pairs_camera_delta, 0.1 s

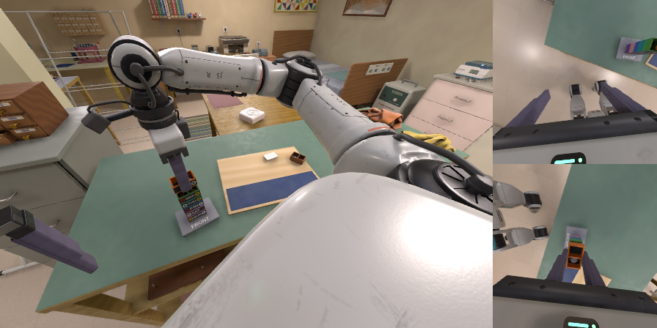R -160 42 415, 0 73 68, -54 -57 61, 35. L -280 181 203, 0 73 68, 66 -51 54, 128. Base. Head -48 43. Camera 496, 0 -73 -68

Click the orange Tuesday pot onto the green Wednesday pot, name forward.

R: position x=+1 y=+7 z=+7 grip=-9 | L: position x=+0 y=+0 z=+0 | head pan=+0.1 tilt=+0.0
